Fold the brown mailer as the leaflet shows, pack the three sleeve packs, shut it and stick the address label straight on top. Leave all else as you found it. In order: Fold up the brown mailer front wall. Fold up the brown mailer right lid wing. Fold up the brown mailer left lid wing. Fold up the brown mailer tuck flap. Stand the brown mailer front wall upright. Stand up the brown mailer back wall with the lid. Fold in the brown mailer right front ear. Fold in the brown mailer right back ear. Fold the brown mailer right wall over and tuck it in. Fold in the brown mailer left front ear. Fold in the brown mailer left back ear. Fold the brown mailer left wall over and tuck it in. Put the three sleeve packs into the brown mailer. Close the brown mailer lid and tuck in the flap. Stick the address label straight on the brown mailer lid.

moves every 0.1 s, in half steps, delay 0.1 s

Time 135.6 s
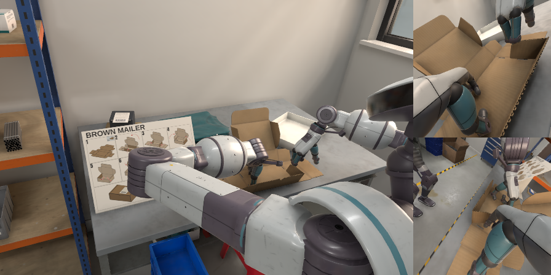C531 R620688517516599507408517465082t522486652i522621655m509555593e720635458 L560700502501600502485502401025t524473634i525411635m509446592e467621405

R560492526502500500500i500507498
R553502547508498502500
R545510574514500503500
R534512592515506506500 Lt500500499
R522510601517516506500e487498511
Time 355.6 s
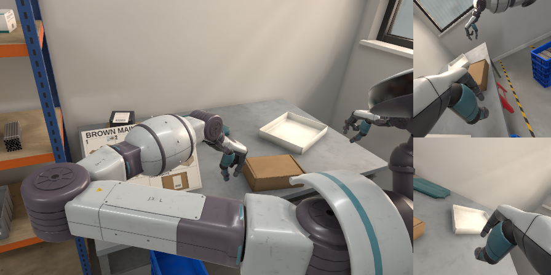C531 R667651530482595524480472594017t522531653i523584655m509554593e753648410 L528657454501600500421501438009t521463654i523421655m509446593e434601354

R515488535t500504500i500499500m500500501
R503494508t500505499i500496499m500500501
R500498498502502498500t501515496i502485496m500500497
Rt500501500i500501500m499500500
Rt500503500i500498500m500500499
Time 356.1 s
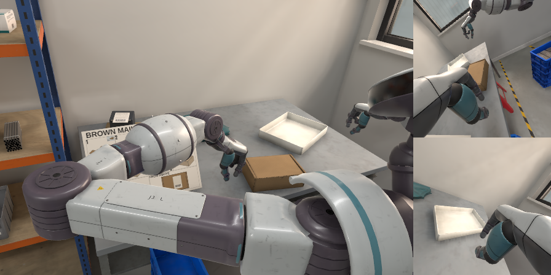C531 R672648538485595527495472596002t522541651i524572652m509554591e748651416 L529657454500600500421500439009t521463654i523421655m509446593e434601354

Rt499493502i498510502m500500502
Rt500496501i499505501
L498500500
hold
hold
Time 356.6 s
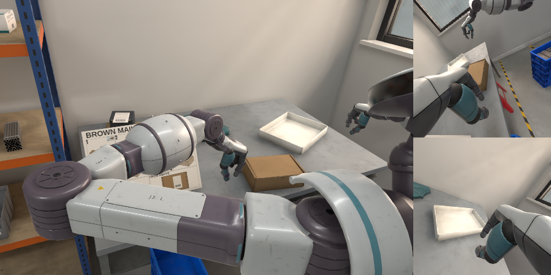C531 R672648539485595527495472596012t521535653i523581654m508554593e748651416 L529657455500600500421500439009t521463654i523421655m509446593e434601354

hold
Re506490502
Re520466500
Re530444496 L500500500
R500496500e533436495
Re529438494
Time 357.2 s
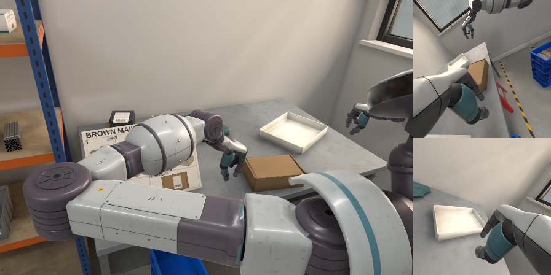C531 R672648539485595527495472596013t521535653i523581655m508554593e751645416 L528657455500600500421500439009t521463654i523421655m509446593e434601354

Re525442494
R500500500500500502500e520444496
Re518448495
Re516454495
Re514454497
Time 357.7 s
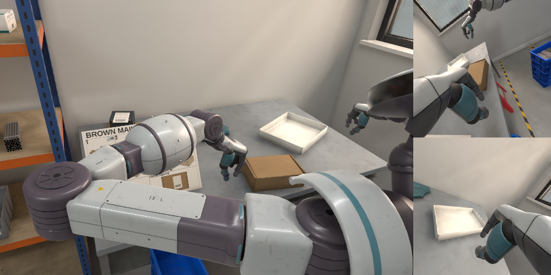C531 R671648539485595527495472596013t521535653i523581655m508554593e757630415 L528657455500600500421500439009t521463654i523421655m509446593e434601354

Re512458497
Re510462497
Re508468497
Re508468497
Re506470498
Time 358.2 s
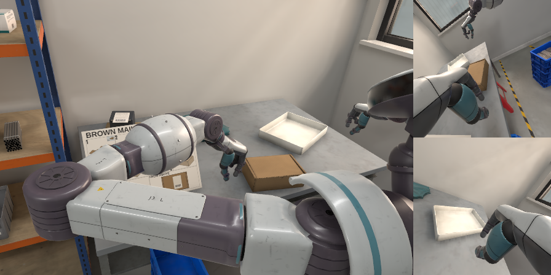C531 R671648539485595527495472596013t521535653i523581655m508554593e760619415 L528657455500600500421500439009t521463654i523421655m509446593e434601354

Re504472500
Re502474502
Re504476498
Re504476498
Re502476500
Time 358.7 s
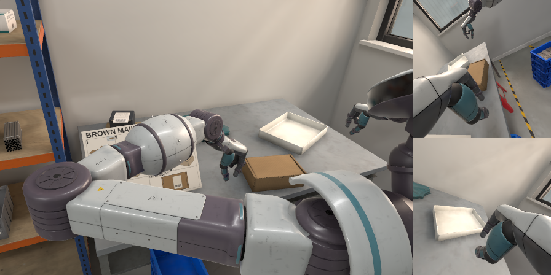C531 R671648539485595527495472596013t521535653i523581655m508554593e761612415 L528657455500600500421500439009t521463654i523421655m509446593e434601354

hold
Re502478500
hold
Re500478502
hold
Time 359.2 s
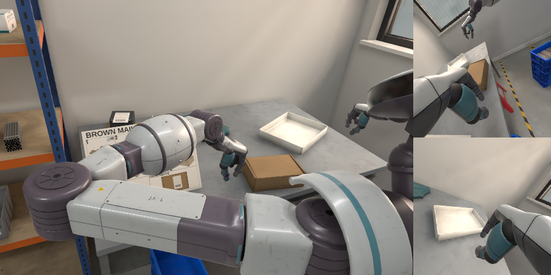C531 R672648539485595527495472596013t521535653i523581655m508554593e761608415 L528658455500600500421500439009t521463654i523421655m509446593e434602354

Re500478502
hold
Re500476502
hold
Re502480498
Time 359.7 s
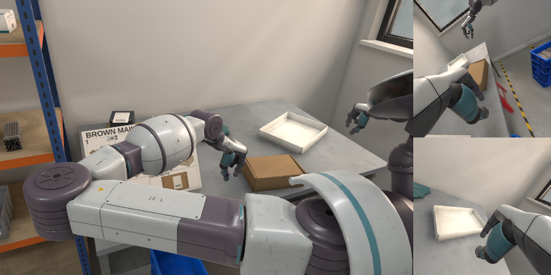C531 R671648539485595527495472596013t521535653i523581655m508554593e761604415 L528657455500600500421500439009t521463654i523421655m509446593e434602354

hold
Re500482502
hold
hold
L500500500
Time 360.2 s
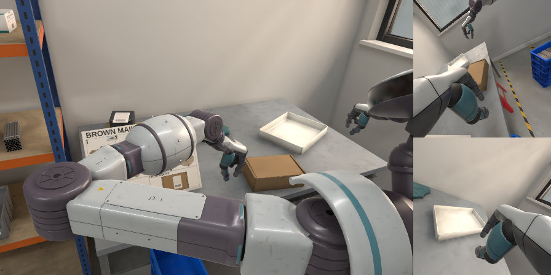C531 R671648539485595527495472596013t521535653i523581655m508554593e762600415 L528657455500600500421500439009t521463654i523421655m509446593e434601354

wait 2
B500500501
B503499506
B507497515
B512495525
R500504504 B517494535
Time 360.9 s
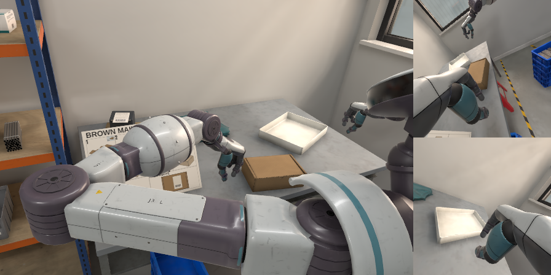C531 R664648543483595526491472596013t521535653i523581655m508554593e759600423 L524657454500600500423500436009t521463654i523421655m509446593e434601350

B521492544
B525491552
B528490559
B532489566
B535488573
